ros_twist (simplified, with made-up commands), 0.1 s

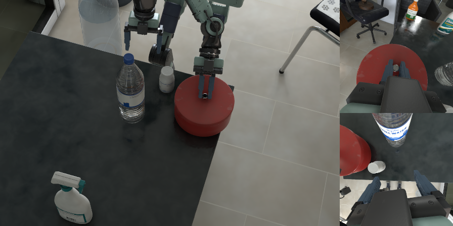R 389 -71 167, 29 6 -96, 20 -98 0, 94. L 471 171 109, 80 16 -57, 20 -98 0, 20. Camera 1468 323 1602, -51 -14 -85, -30 95 3

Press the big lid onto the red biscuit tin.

right_twist: {linear: {x: 0.000, y: 0.000, z: 0.000}, angular: {x: 0.00, y: 0.00, z: 0.00}}
right_gripper: {position: 0.094}
left_twist: {linear: {x: 0.000, y: 0.000, z: 0.000}, angular: {x: 0.00, y: 0.00, z: 0.00}}
left_gripper: {position: 0.035}
